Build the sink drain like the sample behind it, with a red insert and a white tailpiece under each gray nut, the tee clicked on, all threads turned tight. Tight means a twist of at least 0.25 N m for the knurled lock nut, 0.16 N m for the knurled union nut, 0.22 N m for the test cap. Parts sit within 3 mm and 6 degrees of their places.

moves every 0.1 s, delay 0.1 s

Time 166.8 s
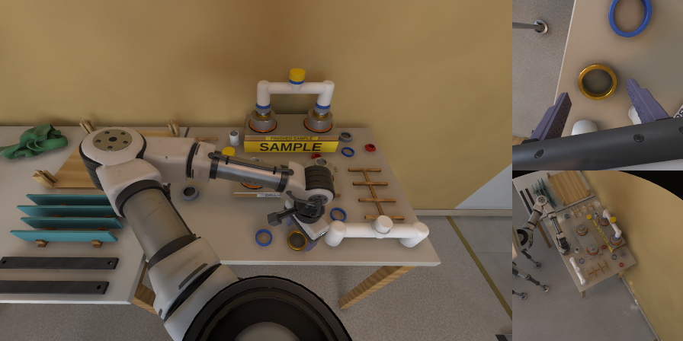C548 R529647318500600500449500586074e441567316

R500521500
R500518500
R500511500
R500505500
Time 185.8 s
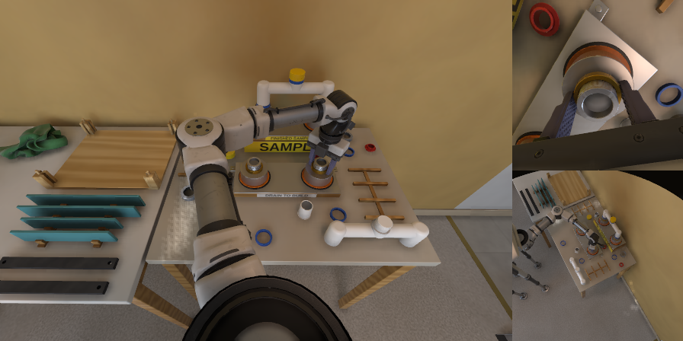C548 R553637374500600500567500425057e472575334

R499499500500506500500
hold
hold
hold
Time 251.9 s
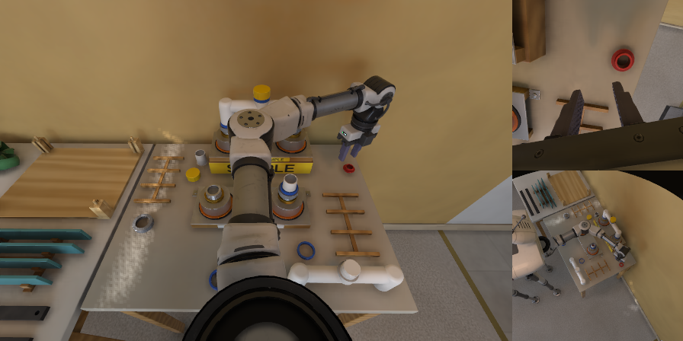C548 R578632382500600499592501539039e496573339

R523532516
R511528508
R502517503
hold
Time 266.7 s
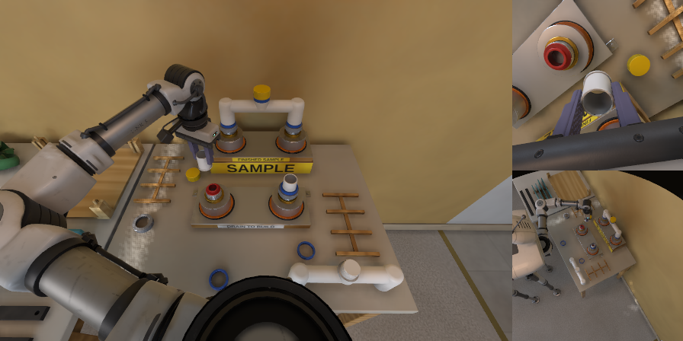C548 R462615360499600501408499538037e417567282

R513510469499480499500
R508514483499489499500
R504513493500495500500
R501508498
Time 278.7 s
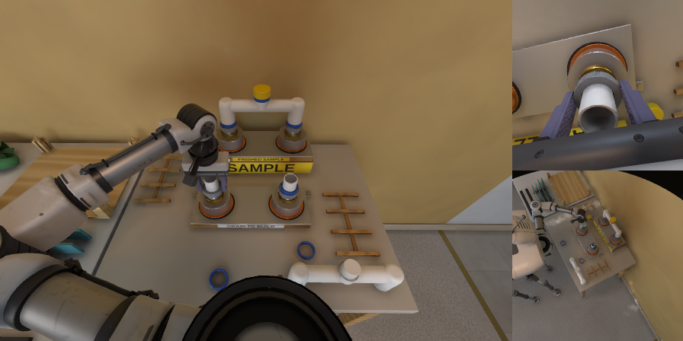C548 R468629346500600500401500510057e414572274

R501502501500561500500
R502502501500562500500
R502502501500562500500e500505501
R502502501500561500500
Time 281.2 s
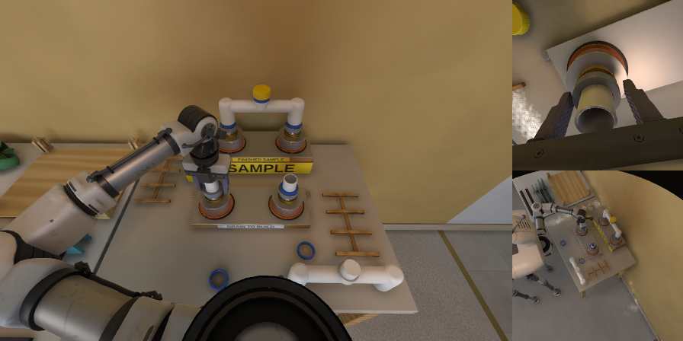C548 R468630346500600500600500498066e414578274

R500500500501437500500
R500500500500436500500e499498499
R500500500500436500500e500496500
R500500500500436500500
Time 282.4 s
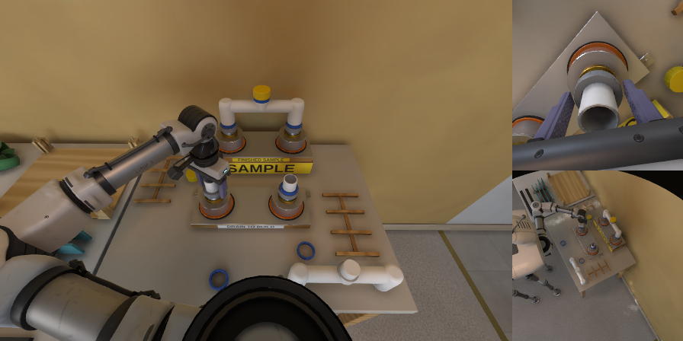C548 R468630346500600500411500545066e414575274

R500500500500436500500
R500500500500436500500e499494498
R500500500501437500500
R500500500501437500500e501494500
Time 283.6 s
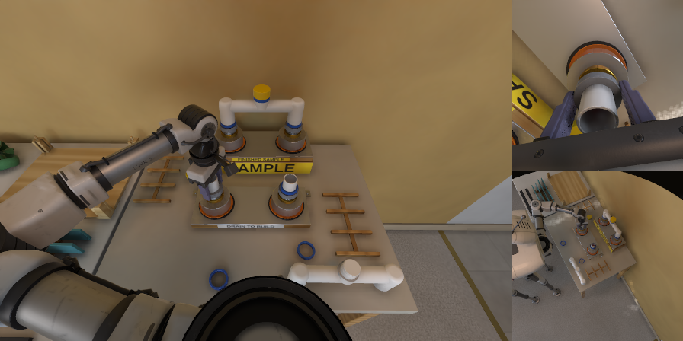C548 R468630346500600500451500413056e414570274

R500500501500564500500
R500500501500564500500
R501500501500564500500e500506501
R501500501500564500500
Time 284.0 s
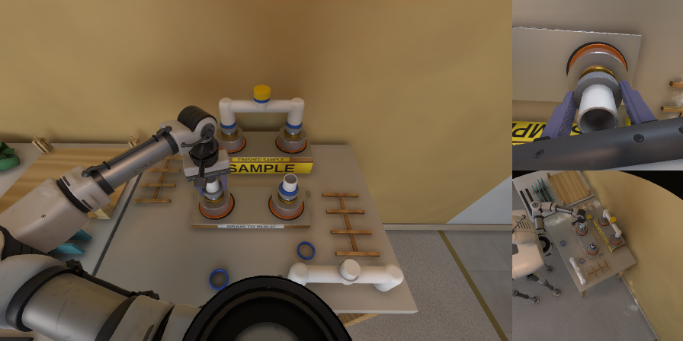C548 R468630346500600500401500484056e414573273

R501500501499563500500e501503503
R501500501499563500500
R501500501500564500500e501501502
R502500501500564500500
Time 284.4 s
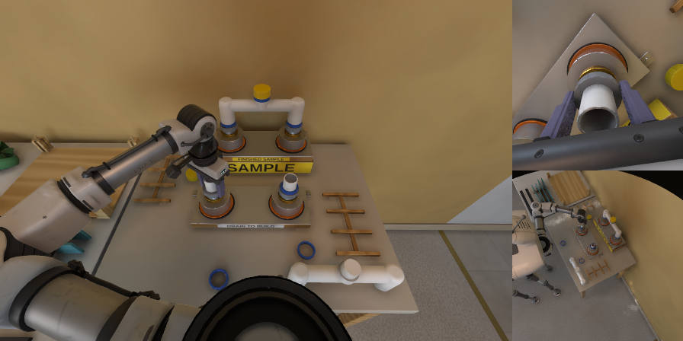C548 R468630346500600500426500567056e414574273

R502500501500564500500
R502500501500564500500e500505501
R502500500500564500500
R502500500499564500500e500500501
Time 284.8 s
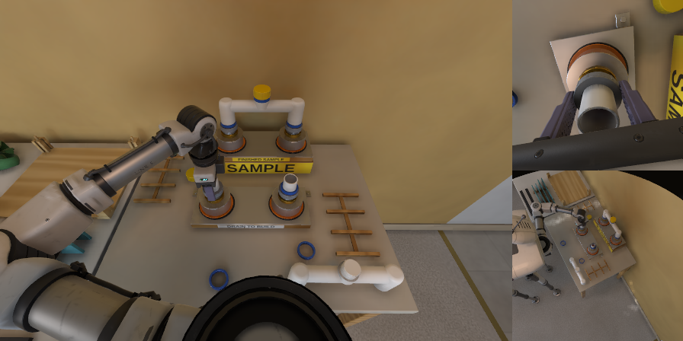C548 R468630346500600500506500600056e414576273

R502500500499564500500
R502500500499564500500
R502500499499564500500e500503502
R502500499500564501500
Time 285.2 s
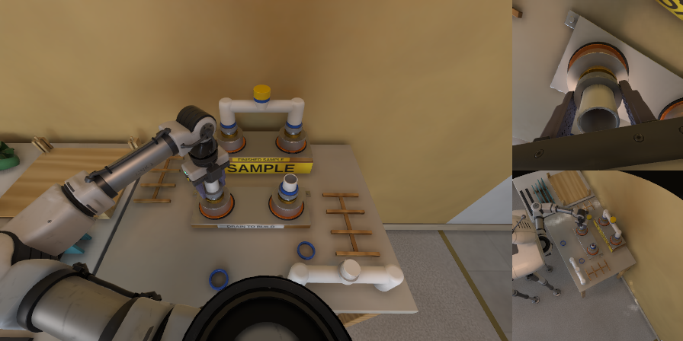C548 R468630347501600500582499557056e414578273

R502500499500564501500e500499501
R502500499499561501510
R501500499499547501500
R501500499500531501500
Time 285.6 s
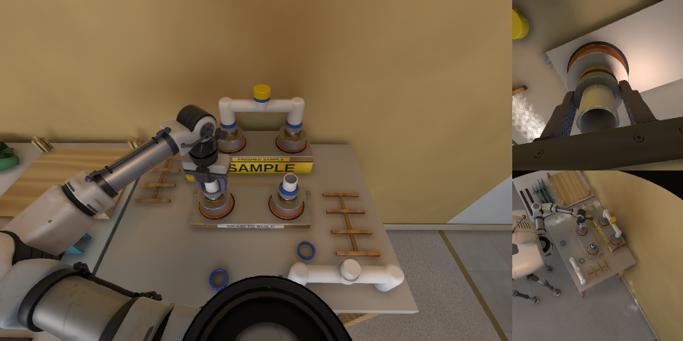C548 R468630347501600500597499475056e414578274

R500500499500516501500
hold
R500500500
hold
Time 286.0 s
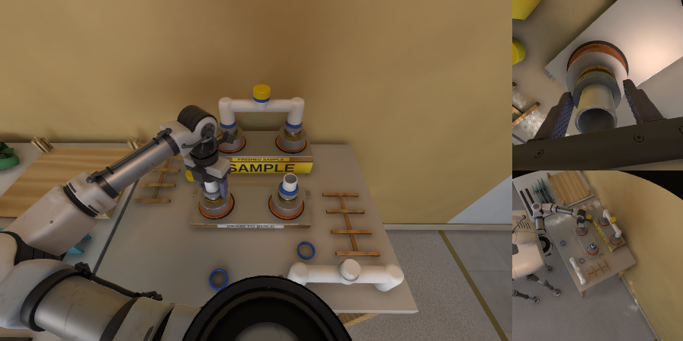C548 R468630346500600500590500455066e414579274

hold
hold
R500500500500475500500e500497500
R500500500500450500500
R500500500500437500500e499495499
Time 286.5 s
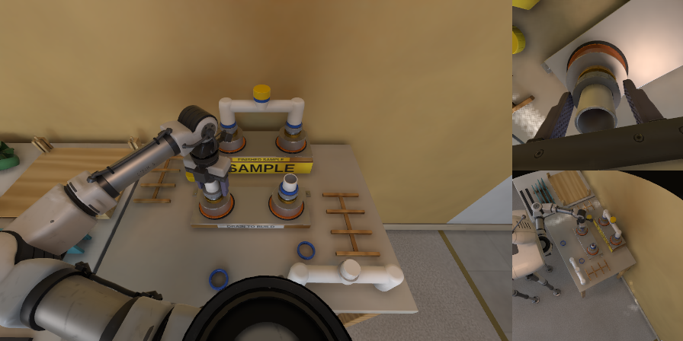C548 R468630346500600500597500476066e414579274

R500500500500437500500
R500500500501437500500e500496499
R500500500501437500500
R500500500501436500500e500498500
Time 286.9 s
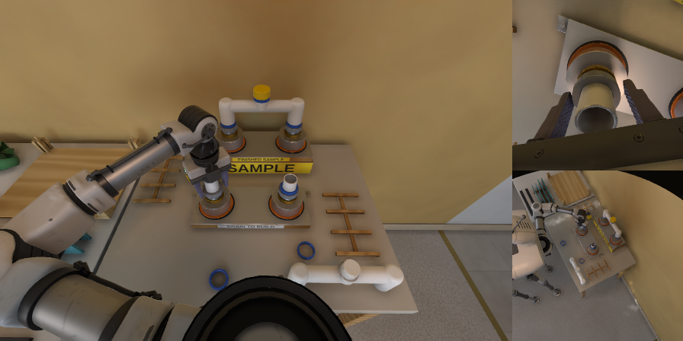C548 R468630346500600500572500569066e414577274

R500500500500436500500e500496500
R500500500500436500500
R500500500500436500500e500496500
R500500500500437500500
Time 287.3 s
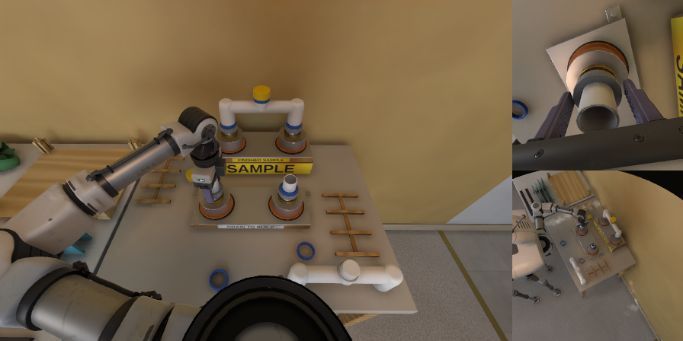C548 R468631346500600500501500600066e414577274

R500500500500437500500e500496500
R500500500501436500500e500494499
R500500500501436500500
R500500500500437500500e500496500
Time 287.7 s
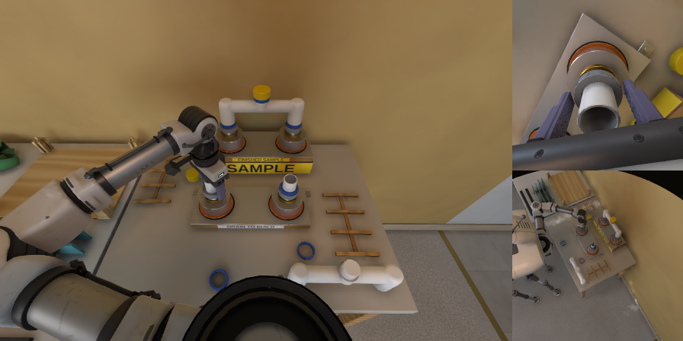C548 R468630346500600500423500563066e414575274

R500500500500437499500
R500500500500436500500e500495500
R500500500500436500500
R500500500500437500500e501493501
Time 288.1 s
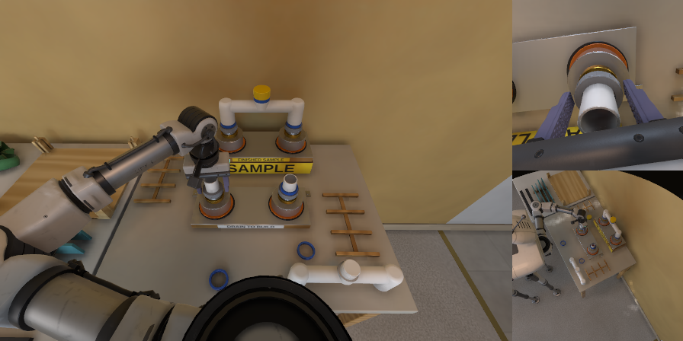C548 R468631346500600500402500479066e414574274

R500500500501437500500
R500500500501436500500e501493500
R500500500500439499485
R500500500500452499500
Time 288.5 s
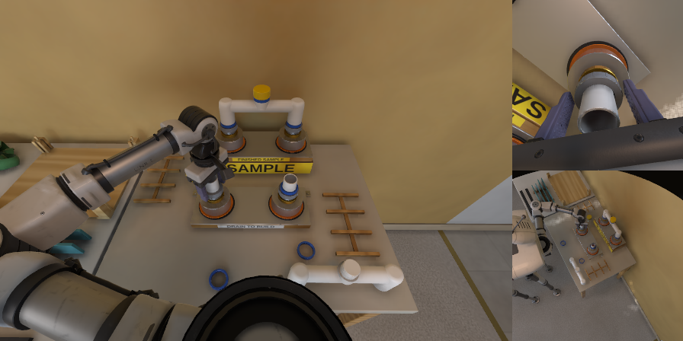C548 R468630346500600500455500411066e414571274

R500500500500473500500e500497500
R500500500500509500500
R500500500500542500500e500501500
R500500500500560500500
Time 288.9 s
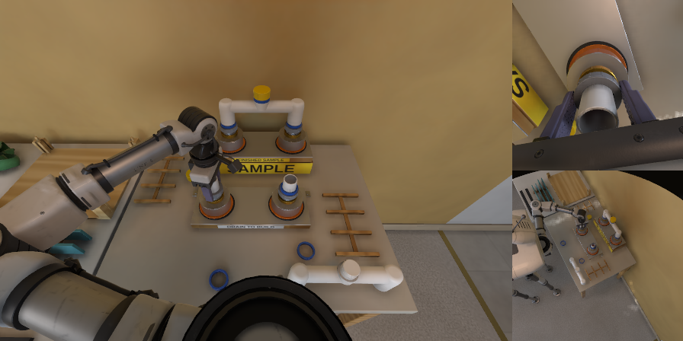C548 R468631346501600500471500404057e414571274

R500500500500564500500
R500500501500564500500e500505501
R500500501500564500500
R501500501500564500500e500503501
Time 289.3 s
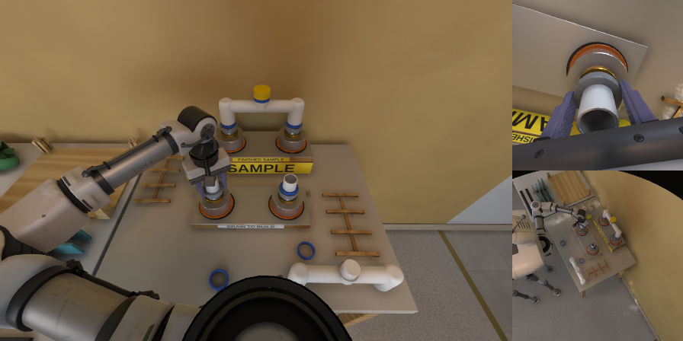C548 R468631346500600500407500462057e414573273

R501500501500564500500
R501500501500563500500e500503501
R501500501500563500500
R501500501500564500500
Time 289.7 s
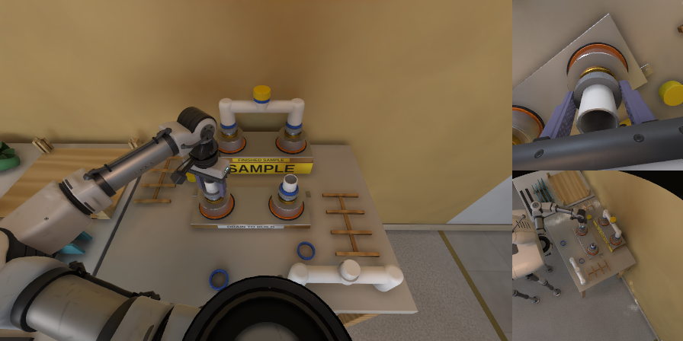C548 R468631346500600500413501549057e414576273

R502500501500564500500
R502500501500564500500e501500502
R502500501500564500500
R502500500500564500500
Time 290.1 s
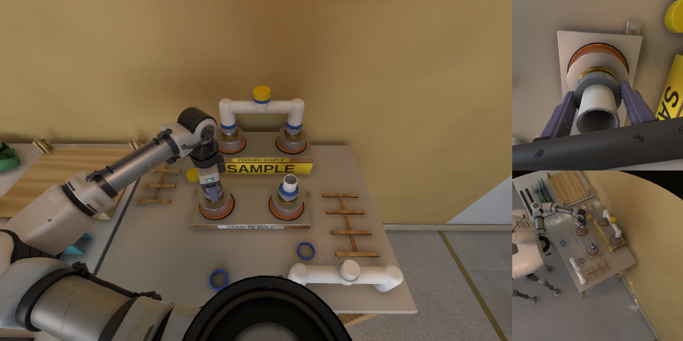C548 R468631346500600500484500599057e414577274

R502500500500564500500e500504501
R502500500500564500500
R502500500500564500500e500501501
R502500499499564500500
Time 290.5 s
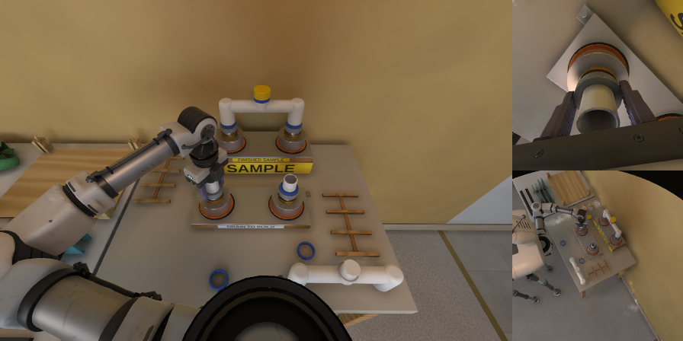C548 R468631347500600500567500574057e414578274

R502499499499564500500e500499501
R502499499499564500500
R502499499499561500510
R501499499499547500509e500500501
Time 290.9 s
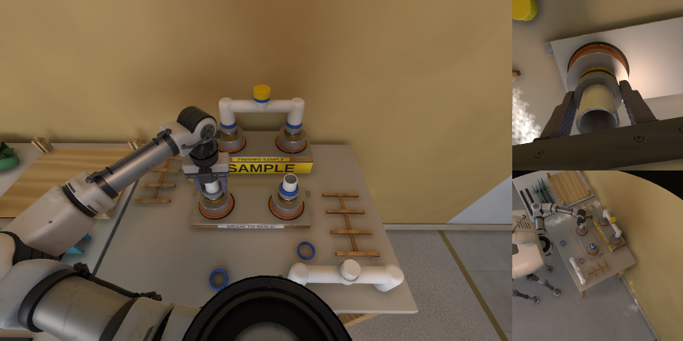C548 R468631347500600501600500494057e414578273

R501499499499531500500
R501499499499516501500
hold
R500500500500501500500
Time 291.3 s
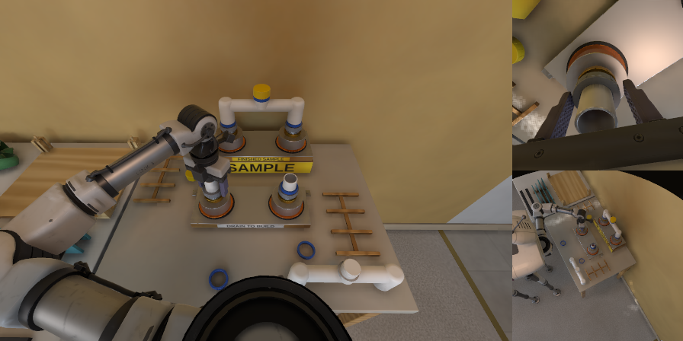C548 R468630346500600500590500456066e414578274

hold
hold
hold
R500501500500476500500
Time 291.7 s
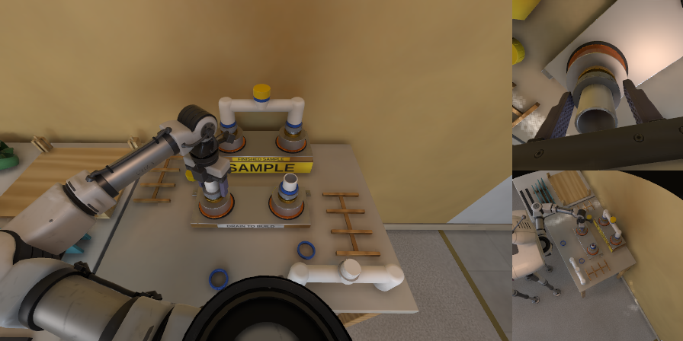C548 R468630346500600500589500455066e414578274

R500501500500452500500e500498500
R500500500500440500500
R500499500500440500500e499495499
R500500500500439500500
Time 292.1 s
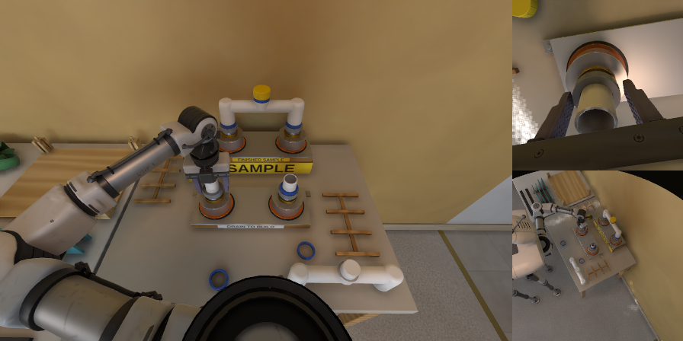C548 R468631346500600500598500517066e414578274

R499500500500439500500e500497500
R500500500500439500500
R500500500500440500500e499497499
R500500500500440500500
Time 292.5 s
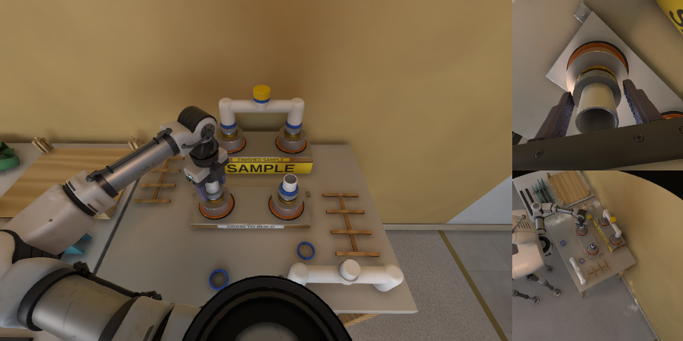C548 R468631346501600500551500586066e414578274

R500500500500439500500e500495499
R500500500500439500500
R500500500500439501500e499495499
R500500500500440500500
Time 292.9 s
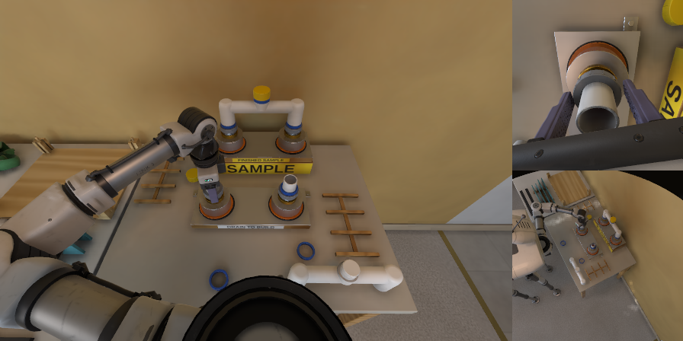C548 R468631346501600500469500595066e414577274

R500500500500440500500
R500500500500439500500e499495498
R500500500500439500500
R500500500500439500500e501493501
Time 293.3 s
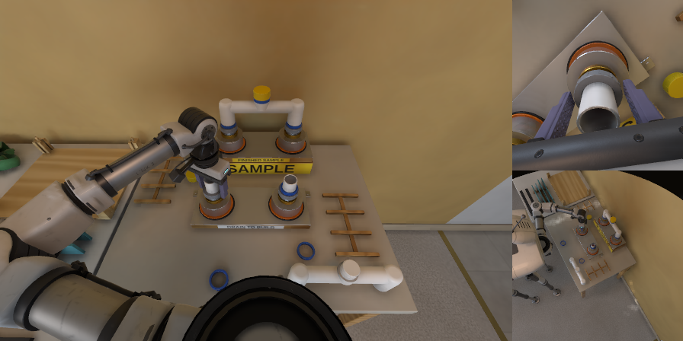C548 R468631346500600500408500538066e414576274

R500500500500440500500
R500500500500440500500e500496500
R500500500500442500486
R500500500500454500500e499495498
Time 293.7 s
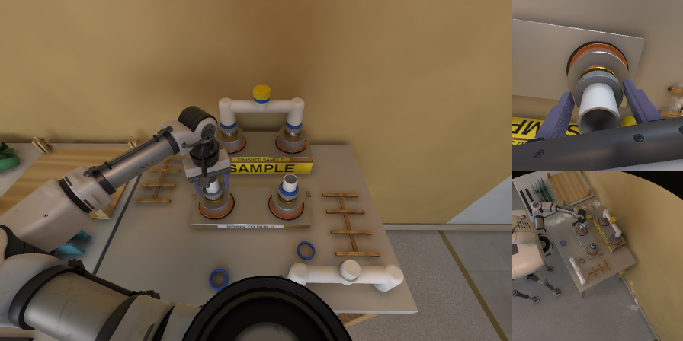C548 R468631346500600500410500456066e414574274

R500500500500473500500
R500500500500509500500
R501499500500541500500
R501500500500558500500e500502500
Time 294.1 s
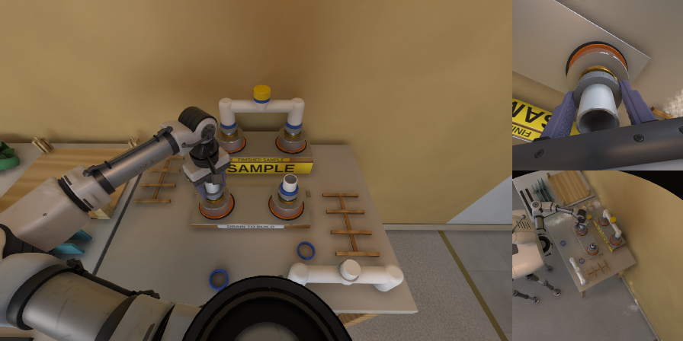C548 R468631346500600500419500441057e414573274

R501500500500562500495
R501499500500563500500
R501499500500563500500e500503500
R501499500500563500500
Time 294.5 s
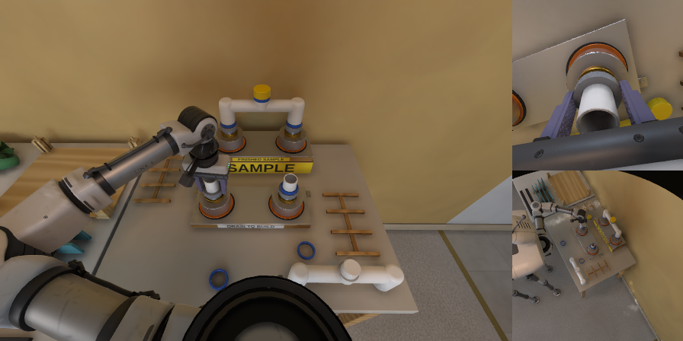C548 R468631346500600500406500533056e414574273

R501499500500563500500
R501499500499563500500e500502501
R502499500499563500500
R502499500500563500500
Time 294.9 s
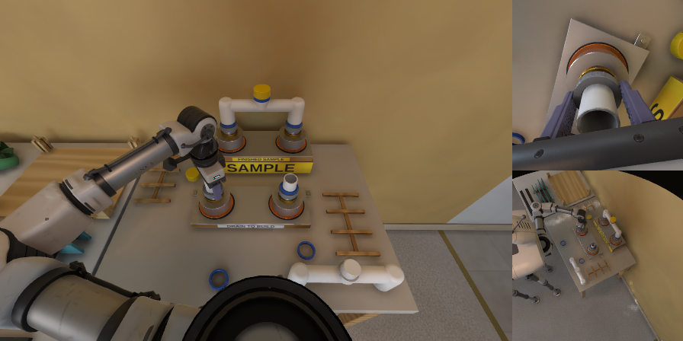C548 R468631346500600500465500594056e414576274

R502499500500563500500e501503502
R502499500499563500500
R502499500499563500500e500501501
R502499500499563499500
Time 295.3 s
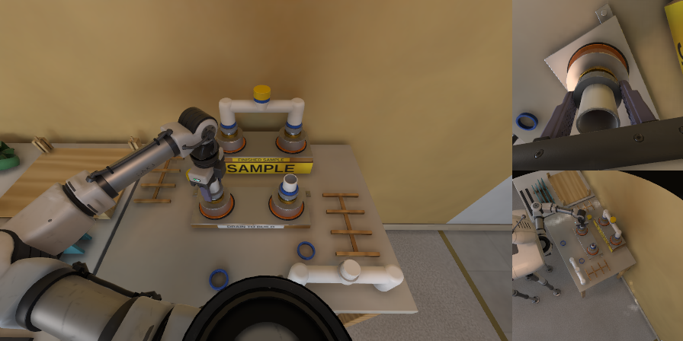C548 R468631346500600500539500592056e414577274

R502499500499562500500e500501501
R501499500499555500500
R501499500499545500500
R501499500499535500500
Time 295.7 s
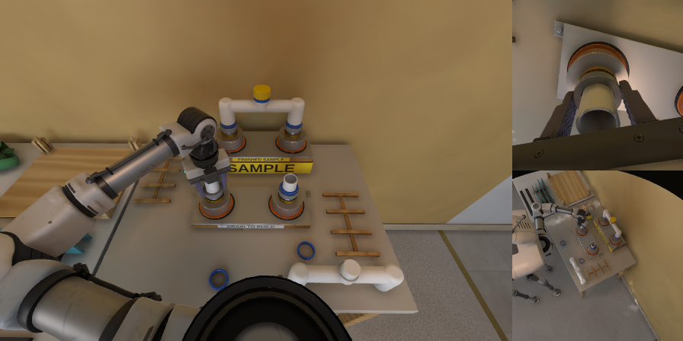C548 R468631346500600501593499536056e413578273

R501499500499528500500e501496503
R501499500500517501500
R501499500500508501500
hold
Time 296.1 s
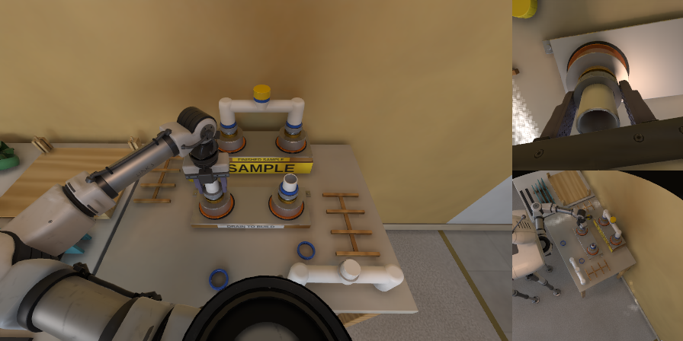C548 R468631346501600500600499506056e414578274

hold
R501499500500501500510
hold
hold
hold
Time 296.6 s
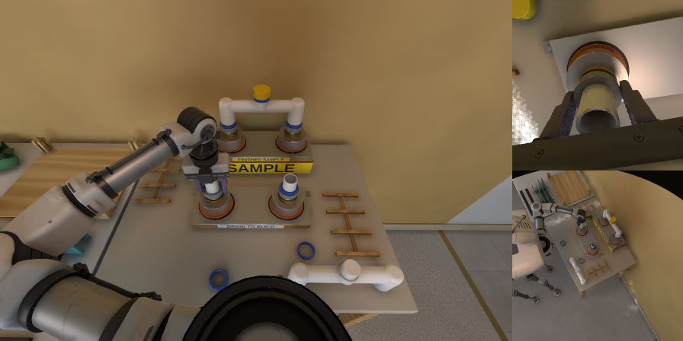C548 R468631346501600500600499505065e413578273

hold
hold
R500489500
R500477499
R500467496
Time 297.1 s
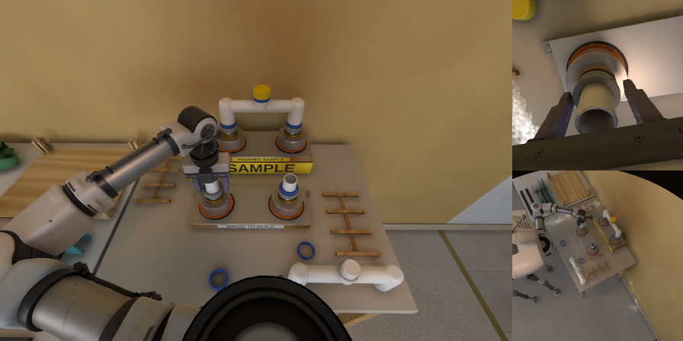C548 R468629346501600500600499504066e414577274

R500466490
R500476482
R500492475e495494479
R500511468
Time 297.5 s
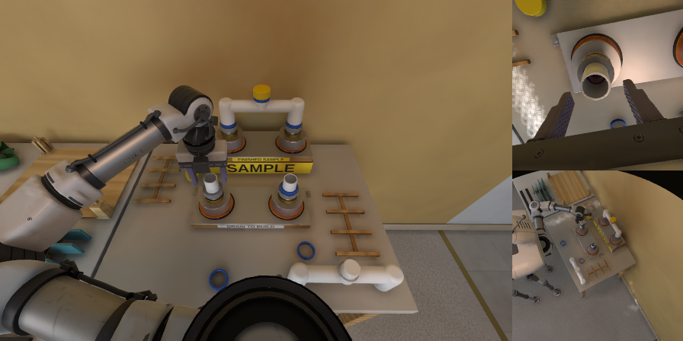C548 R468617343500600500600500504066e413572271

R500525464
R501534466
R500536471
R500531481e500514483
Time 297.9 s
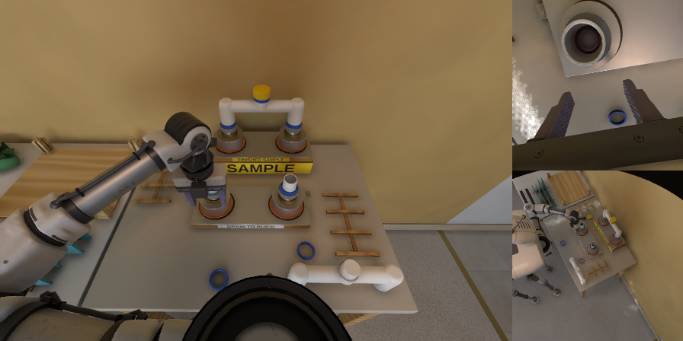C548 R468625329501600500600499504066e411577259

R501523490
R500513496500500501500
R500505499
hold
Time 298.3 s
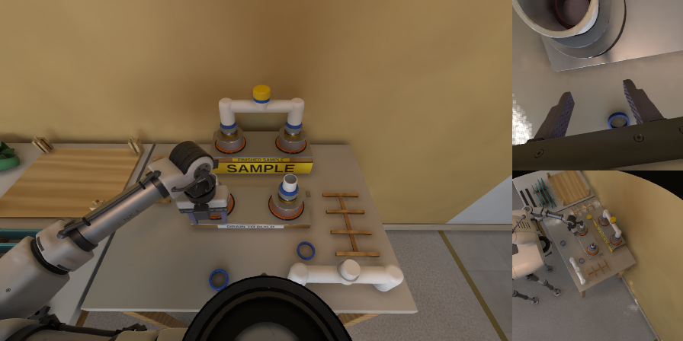C548 R468636323500600500600500504066e410582254

hold
hold
B499500500
B491497500
B476491500
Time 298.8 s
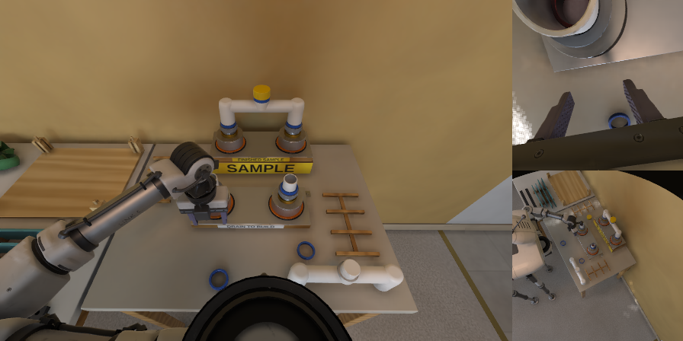C548 R468636323500600500600500504066e410582254

B462485500
B453482500
B454483500
B462486500
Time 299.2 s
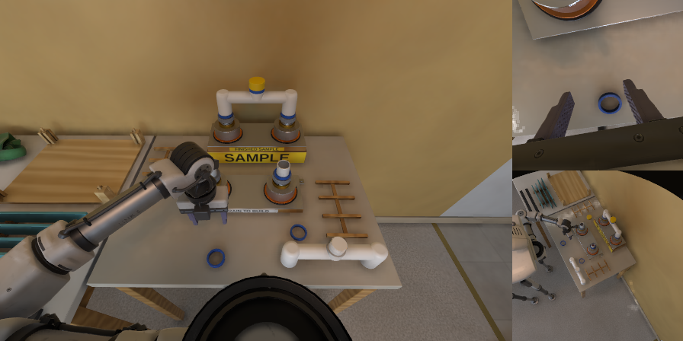C548 R468636324500600500600500504066e409582257

B478492500
hold
hold
hold
